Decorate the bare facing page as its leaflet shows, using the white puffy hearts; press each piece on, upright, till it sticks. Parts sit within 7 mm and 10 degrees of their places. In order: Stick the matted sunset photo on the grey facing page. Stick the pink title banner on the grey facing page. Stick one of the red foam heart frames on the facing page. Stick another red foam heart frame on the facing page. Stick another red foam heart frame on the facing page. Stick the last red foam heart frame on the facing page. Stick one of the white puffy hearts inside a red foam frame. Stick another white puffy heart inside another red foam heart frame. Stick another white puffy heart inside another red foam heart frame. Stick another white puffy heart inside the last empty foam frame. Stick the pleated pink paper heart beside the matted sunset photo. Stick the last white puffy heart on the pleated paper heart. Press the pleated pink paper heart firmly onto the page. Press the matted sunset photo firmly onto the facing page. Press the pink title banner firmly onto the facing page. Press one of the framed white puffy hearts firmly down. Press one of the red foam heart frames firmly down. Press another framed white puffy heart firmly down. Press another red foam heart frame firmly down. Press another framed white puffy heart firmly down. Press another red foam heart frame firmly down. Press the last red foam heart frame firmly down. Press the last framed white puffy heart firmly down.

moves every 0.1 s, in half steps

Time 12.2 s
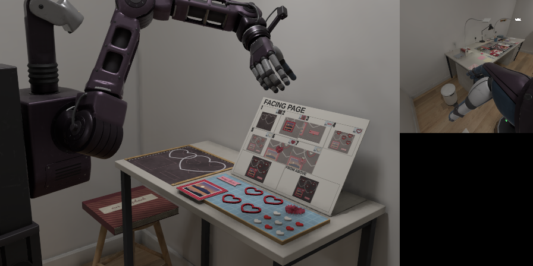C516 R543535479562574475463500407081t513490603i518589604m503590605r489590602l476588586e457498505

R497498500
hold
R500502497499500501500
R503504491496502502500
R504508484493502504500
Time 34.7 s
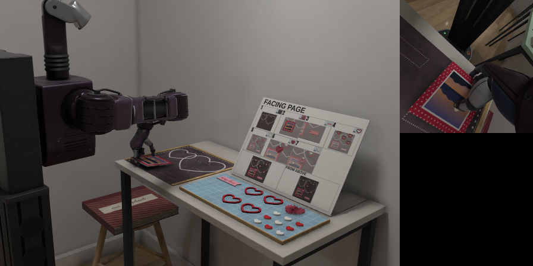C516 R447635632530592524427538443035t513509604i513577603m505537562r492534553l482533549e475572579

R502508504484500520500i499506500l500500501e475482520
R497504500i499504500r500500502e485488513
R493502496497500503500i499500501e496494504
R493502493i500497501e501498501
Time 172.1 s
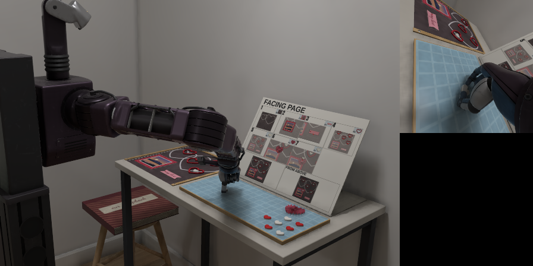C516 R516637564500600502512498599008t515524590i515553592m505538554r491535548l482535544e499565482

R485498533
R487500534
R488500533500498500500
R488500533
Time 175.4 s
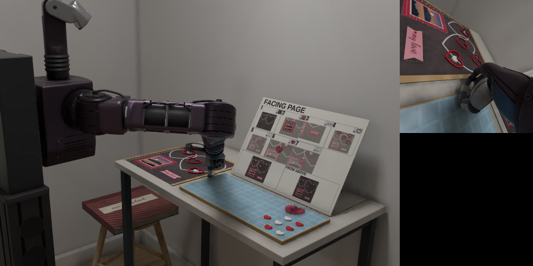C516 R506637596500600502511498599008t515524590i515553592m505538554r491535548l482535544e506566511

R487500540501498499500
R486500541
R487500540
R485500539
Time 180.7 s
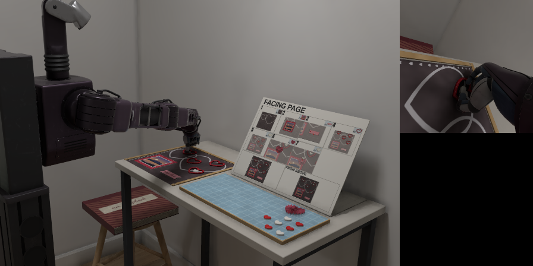C516 R485640669500600502510498600014t515520591i515556592m505538554r491535548l482535544e467581582

R499486499t499501500m500499506r500500503l500499502
R499486499m500499506r500499503l501498503
R498490496m500500504l501498503
R498494496499500501500m500500503r500500502l501499503
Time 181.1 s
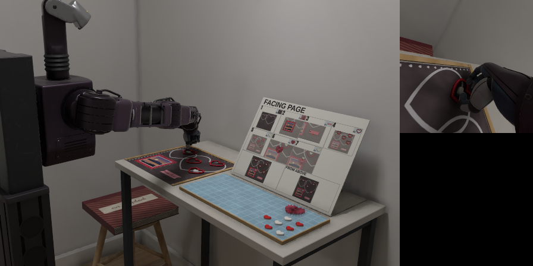C516 R485638669501600502510498599013t514521591i515557592m505536560r491535551l482533547e470580581

Ri499500500r500500502
R497498500
Rr500500502l500500501
Rl500500501
Rt500505500i501495500r500499502
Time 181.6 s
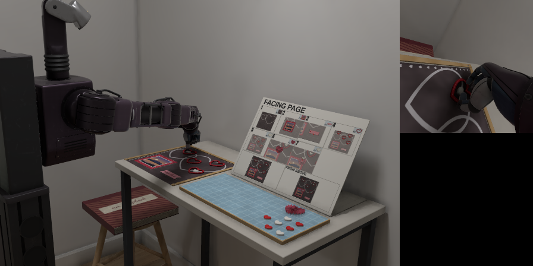C516 R485637669500600502510498600013t514521591i514557592m505536562r491535554l482532549e470580581

R500502500
R500504500i500495500
Ri500495500
R500502500t500501500i500495500
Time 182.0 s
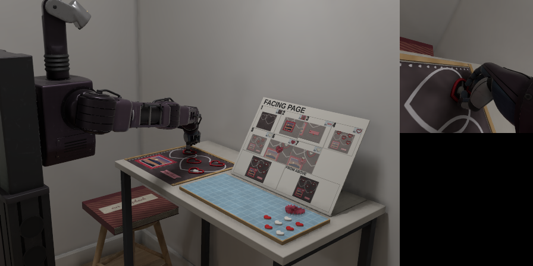C516 R486638669500600502510498600005t514526591i515551592m506536562r491534556l482532550e469580582

Rt500501500i501495500
R499504499t500502500i501495500
R499506499t500503500i501495500
R499508499t500504500i500495499
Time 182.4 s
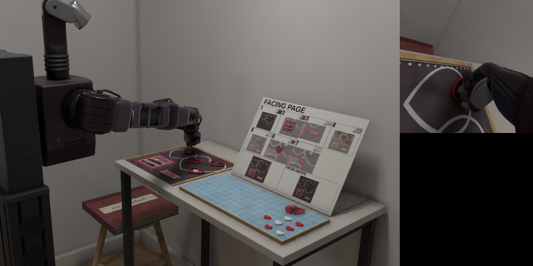C516 R486639669500600502510498600001t514528591i516546592m506536562r491534556l482532550e467581582

R496508499t500504500i500497499
R496508499t500504500
R499508499t500505500
R499508499
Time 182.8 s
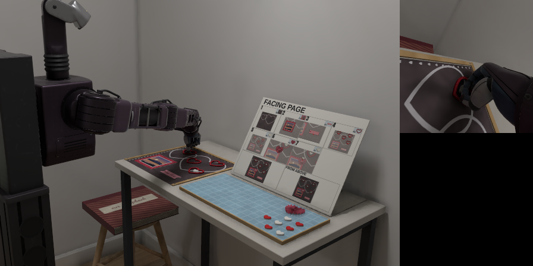C516 R486640669500600502510498600000t514532590i516543591m506536562r491534556l482532550e466582583

R499508499t500504500
Rt500499500
Rt501502498i501497498m500500499r500500499
Rt501505497i501494497m500500497r500500497l501500498
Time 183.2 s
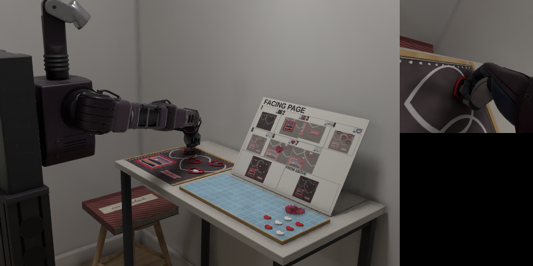C516 R486640669500600502510498600000t514533590i516543591m506536562r491534555l482532550e466582583

Rt501508496i501492496
R499506499i501493497m500500497
Rm500500497r500500498l501500498
Rr500500498
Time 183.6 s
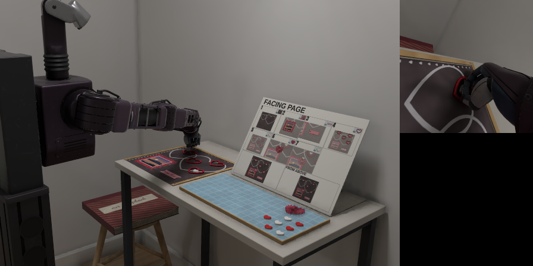C516 R486641669500600502510498600000t514534589i517542590m506537558r492534552l483533547e465582583

R499500499t501505497i500495497l500500499
R500486497t500498500i499504500m500500502r500500501l500500501
R504470487t500488501i498514501m500500504r500501503l500500503
R509460470t500486502i497518502m500500505r500500503
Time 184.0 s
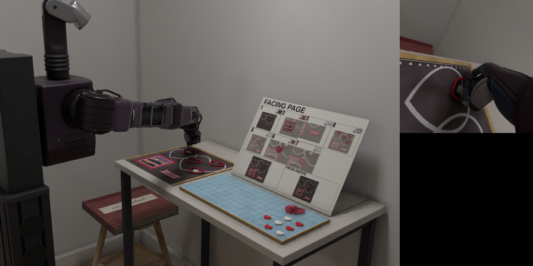C516 R486637667500600502510498600002t514528590i516549591m506536560r492534553l482532548e471580580

R517462447t500487502e590476434
R522466427t500493500i498508500r500500502l500500501
R527474413r500500501
R530486402
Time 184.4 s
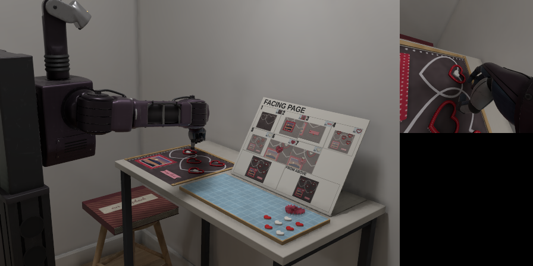C516 R492631652500600502510498599017t514519590i514560591m506536562r492534555l482532550e489575565

R531492397
R531494394
R531496397e545486400
R531496397e537486400
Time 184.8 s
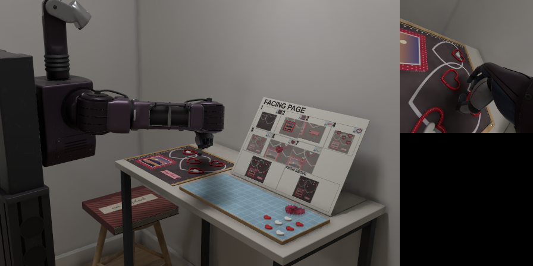C516 R498630630500600503510497599017t514519590i514561591m506536562r492534555l482532550e502572544

R531498397e529490403
R534498397e521492402
R535500399500502500500e514494401
R537500400e507494402
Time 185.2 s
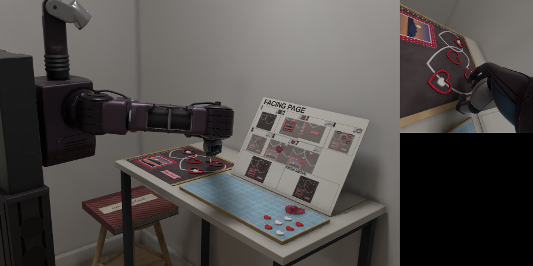C516 R506630609500600503511497599017t514519590i514561591m506536562r492534555l482532550e506570523

R540500400
R541498401
R541498404
R543498403
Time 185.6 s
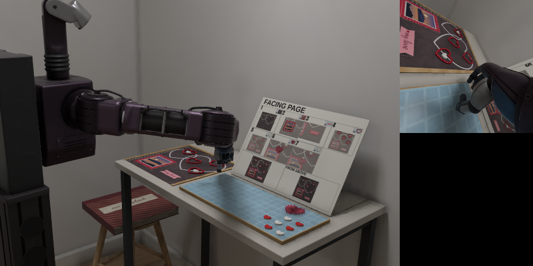C516 R515630589500600503511497599017t514519590i514561591m506536562r492534555l482532550e505569503

R543500403
R544500404
R547500404
R547500404
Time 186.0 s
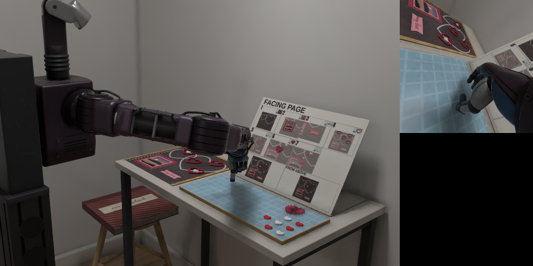C516 R523630571500600503511497599017t514519590i514561591m506536562r492534555l482532550e500569486

R546500405
R546500405
R547498407
R548498405
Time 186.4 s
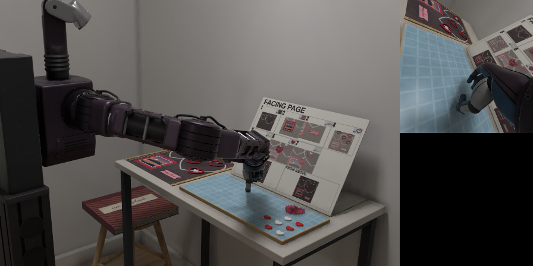C516 R534630548500600503511497599017t514519590i514561591m506536562r492534555l482532550e495568475

R546500405497500500500
R546500405
R544502407
R544502410
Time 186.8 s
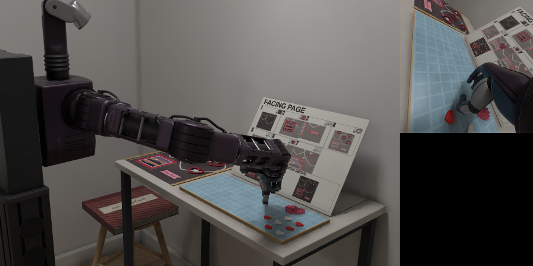C516 R544630528500600502511498599017t514519590i514561591m506536562r492534555l482532550e491568470

R540508417
R535512428
R527514443
R520514456
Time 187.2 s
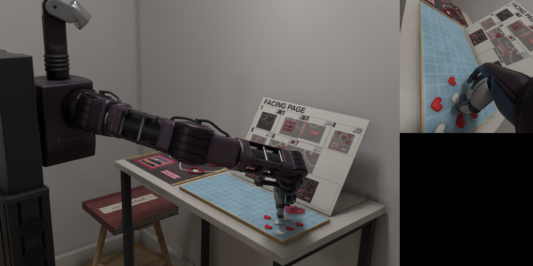C516 R551633514500600502511498599017t514519590i514561591m506536562r492534555l482532550e491569470

R513510471
hold
hold
hold
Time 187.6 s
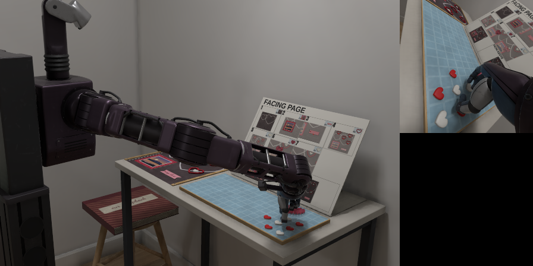C516 R552634511500600502511498599017t514519590i514561591m506536562r492534555l482532550e492569471

R497498500
R497500500
R489510500
R480520501500498500500
R483518500
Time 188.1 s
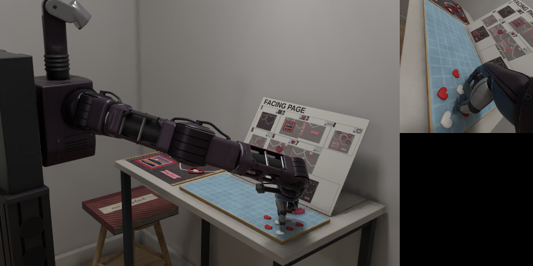C516 R551635511500600502511498599017t514519590i514561591m506536562r492534555l482532550e491569470

R492514500
R496510502
R497506503
hold
